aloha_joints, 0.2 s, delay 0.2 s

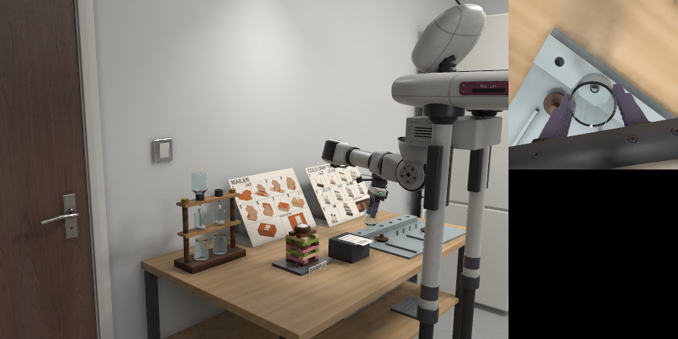R joints 5 95 104 93 93 85 38, 623 -386 885, 15 15 -98, 70 -71 0, 55. Torso joints 682. Base. Camera -399 1370 1419, 69 -70 -17, -71 -70 -1
[0.092, 1.666, 1.813, 1.615, 1.615, 1.490, 0.659, 0.50, 0.682, 0.000, 0.000, 0.000]

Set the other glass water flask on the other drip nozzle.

[-0.012, 1.744, 1.750, 1.675, 1.553, 1.535, 0.716, 0.41, 0.682, 0.000, 0.000, 0.000]
